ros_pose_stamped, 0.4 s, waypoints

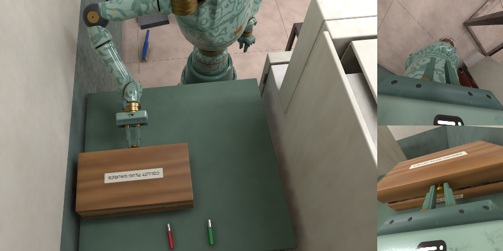R 201 -682 952, 71 -65 -28, -68 -74 -1, 19. L 39 256 566, 0 0 -100, 99 -16 -1, 24. Base. Camera 751 -957 2086, -35 36 -87, 74 67 -2
right_pose: {position: {x: 0.2015, y: -0.6823, z: 0.9523}, orientation: {x: 0.746, y: -0.292, z: 0.559, w: 0.214}}
right_gripper: {position: 0.0194}
left_pose: {position: {x: 0.0385, y: 0.2558, z: 0.5661}, orientation: {x: -0.761, y: -0.649, z: 0.001, w: 0.003}}
left_gripper: {position: 0.0239}
base: {forward: 0.0000, left: 0.0000, turn_left: 0.000}

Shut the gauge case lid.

right_pose: {position: {x: 0.2000, y: -0.6836, z: 0.9443}, orientation: {x: 0.742, y: -0.295, z: 0.562, w: 0.216}}
right_gripper: {position: 0.0004}
left_pose: {position: {x: 0.0387, y: 0.2557, z: 0.5665}, orientation: {x: -0.761, y: -0.648, z: -0.005, w: 0.000}}
base: {forward: 0.0004, left: -0.0003, turn_left: 0.001}
